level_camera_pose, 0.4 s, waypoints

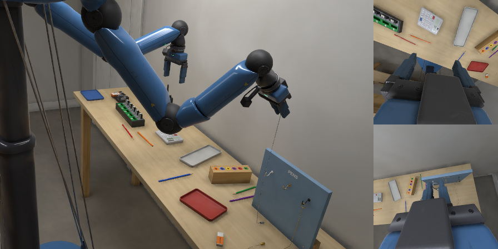R 362 431 1086, 56 75 36, 53 1 -85, 18. L 9 547 1645, 0 100 0, 71 0 -70, 94. Base. Camera 912, 5 43 90, 99 -12 0
R590608521556575536553501415018 L502637661500600500571500430094 B500500500

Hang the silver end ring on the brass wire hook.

R601644516534592520552500415014
